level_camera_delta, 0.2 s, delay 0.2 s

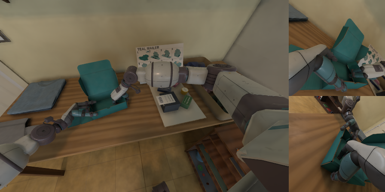R -172 567 440, 0 98 21, -92 8 -38, 31, tips 21 19 154, 22 88 153, 9 55 91. L -336 529 360, 86 32 40, 45 -9 -89, 67, tips 25 5 154, 26 -111 158, 9 -54 88. Base. Camera 592, 0 75 66, 100 0 0

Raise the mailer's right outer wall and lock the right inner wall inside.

R503513500500499495497t501506499i499505502m500500500 L496509504496501496482t496492501i496497499m500500494
